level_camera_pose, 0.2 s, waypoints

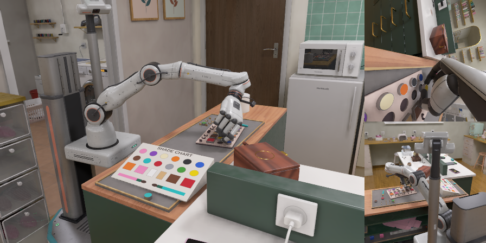R 145 505 1201, -56 83 -7, 12 0 -99, 7, tips 25 46 154, 25 87 157, 9 63 92, -14 60 81, -31 58 74. Base. Camera 535, -1 33 95, 100 4 0
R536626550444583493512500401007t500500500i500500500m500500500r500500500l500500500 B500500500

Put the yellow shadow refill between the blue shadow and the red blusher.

R536627550444583493512500401000t500504499i500496499r500500499l501500500
